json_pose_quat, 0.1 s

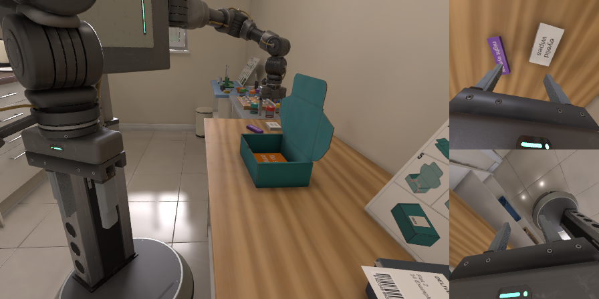R 398 -290 141, 0 0 -100, -97 -26 0, 60. L 312 633 86, 0 -1 -100, 80 61 0, 86. Base. Camera 703 -441 366, -46 80 -39, 85 52 5
{"right": {"position": [0.398, -0.290, 0.141], "rotation": [0.001, -0.793, 0.610, -0.001], "gripper": 0.060}, "left": {"position": [0.312, 0.633, 0.086], "rotation": [0.002, 0.444, 0.896, -0.002], "gripper": 0.086}, "base": [0.000, 0.000, 0.000]}

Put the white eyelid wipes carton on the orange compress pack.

{"right": {"position": [0.399, -0.290, 0.141]}, "left": {"position": [0.317, 0.691, 0.082], "rotation": [0.001, 0.449, 0.894, 0.002], "gripper": 0.082}}
